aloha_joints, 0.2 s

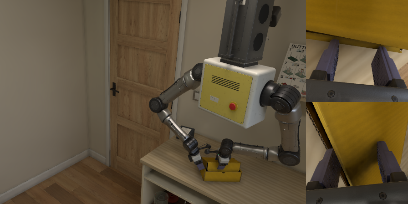R joints 29 9 -115 104 2 -74 -23, 127 79 117, 23 29 -93, 58 73 37, 57. L joints -21 47 -70 111 -35 -43 60, 56 172 81, 37 -29 -88, -62 -79 0, 52. Torso joints 761. Base. Camera -1137 -660 1076, 62 69 -38, 76 -65 6
[-0.369, 0.824, -1.230, 1.942, -0.618, -0.746, 1.048, 0.55, 0.501, 0.166, -2.009, 1.815, 0.039, -1.292, -0.408, 0.60, 0.761, 0.000, 0.000, 0.000]

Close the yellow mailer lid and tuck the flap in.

[-0.355, 0.811, -1.239, 1.920, -0.585, -0.759, 1.028, 0.55, 0.483, 0.182, -2.026, 1.800, -0.061, -1.246, -0.374, 0.60, 0.760, 0.000, 0.000, 0.000]
